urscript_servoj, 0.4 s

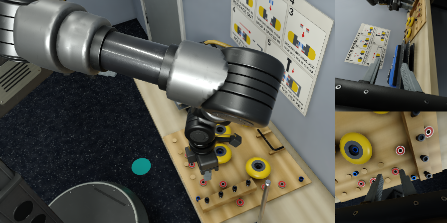R joints 57 81 -116 114 -35 -26 -23, 228 -501 802, 0 0 -100, -71 -70 0, 36. L joints 47 25 -117 83 33 25 -37, 409 -40 882, 13 -99 0, 0 0 -100, 46. Torso joints 840. Camera -185 -747 1605, 52 43 -74, 51 -85 -13
servoj([0.9929, 1.4104, -2.0225, 1.9944, -0.6136, -0.4468, -0.4062]) # right
rq_move(171) # right
servoj([0.8127, 0.4311, -2.0353, 1.4535, 0.5839, 0.4358, -0.6510]) # left
rq_move(149) # left
set_torso([0.840])

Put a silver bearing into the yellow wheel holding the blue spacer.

servoj([0.9512, 1.4223, -2.0368, 2.0011, -0.5517, -0.4627, -0.3970]) # right
servoj([0.8128, 0.4314, -2.0355, 1.4544, 0.5840, 0.4348, -0.6517]) # left
